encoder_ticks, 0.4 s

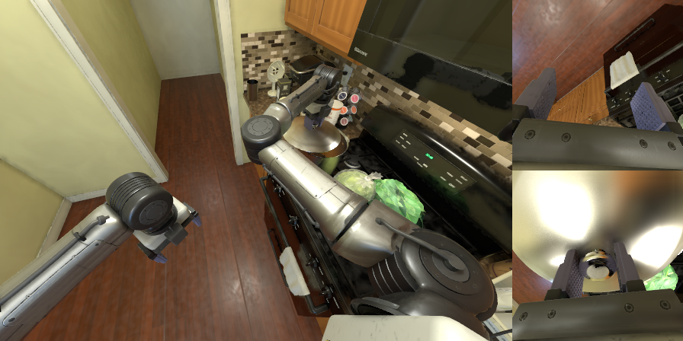R joints 87 14 81 87 -87 -100 -74, 363 -679 1237, 0 0 -100, -46 -89 0, 40. L joints 90 8 -84 98 91 -96 91, 443 -70 1231, 0 0 -100, 0 -100 0, 94. Torso joints 511. Base. Head -54 50. Camera 205 -62 1655, 37 -52 -77, -81 -58 0
3040,2212,2967,3041,1062,915,1208,40,3070,2136,1091,3166,3080,958,3079,94,511,0,0,2048,1429,2620

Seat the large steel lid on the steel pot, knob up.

3028,2294,2987,2998,1075,935,1171,30,3071,2135,1091,3165,3081,957,3079,94,510,0,0,2048,1429,2621
